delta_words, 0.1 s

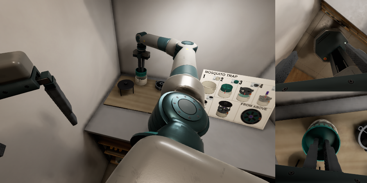R 30 476 802, 0 100 0, 88 0 -48, 15. L -221 227 113, 0 100 0, 86 0 51, 128. Base. Head -64 42. Camera 618, 0 67 74, 100 0 0

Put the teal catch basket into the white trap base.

R right 2 down 4 near 1 tipaway 0 close 15 L left 1 B500500500
